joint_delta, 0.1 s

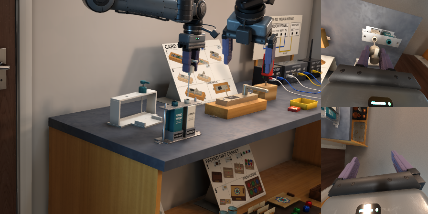R joints 35 47 -47 96 -69 -17 -124, 477 -202 378, 14 41 -90, 88 -47 -8, 94. L joints 1 0 15 89 38 -90 83, 398 388 252, 0 0 -100, -70 -72 0, 31. Torso joints 786. Camera 204 -1480 580, 5 97 -25, 100 -4 6

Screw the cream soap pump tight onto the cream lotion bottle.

L503494505491498510497469
